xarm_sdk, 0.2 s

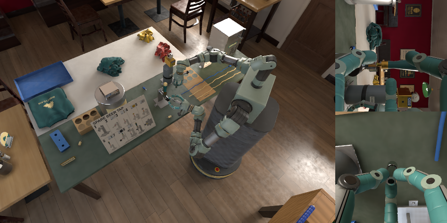R 595 -111 70, 8 2 -100, -50 87 -2, 9, tips 0 -12 146, 11 7 146, -11 6 146. L 510 160 215, 100 0 -1, 0 50 87, 47, tips 0 31 146, 27 -16 147, -28 -16 147. Base. Camera 141 929 1385, 24 -48 -85, -87 -50 3
right.set_servo_cartesian([595.4, -111.5, 69.5, -178.7, 4.7, -150.0])
right.set_gripper_position(54)
right.move_thumb(0.0, -12.1, 146.3)
right.move_index(10.7, 6.6, 146.2)
right.move_middle(-11.2, 6.4, 145.9)
left.set_servo_cartesian([509.9, 160.5, 215.4, 90.3, 30.1, 90.4])
left.set_gripper_position(283)
left.move_thumb(0.0, 31.4, 146.3)
left.move_index(27.3, -16.1, 146.5)
left.move_middle(-27.6, -16.1, 146.5)
base.move(0.0, 0.0, 0.0)

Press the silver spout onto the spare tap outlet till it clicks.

right.set_servo_cartesian([588.1, -86.5, 86.5, -189.1, 13.6, -141.6])
right.set_gripper_position(0)
right.move_thumb(0.0, -1.0, 140.3)
right.move_index(-2.7, -2.4, 137.4)
right.move_middle(1.8, -0.8, 138.0)
left.set_servo_cartesian([505.3, 100.7, 216.0, 90.3, 30.1, 90.4])
left.set_gripper_position(287)
left.move_thumb(0.0, 30.7, 145.7)
left.move_index(27.4, -16.2, 146.6)
left.move_middle(-27.9, -16.3, 145.9)
base.move(-0.1, 0.0, 0.0)
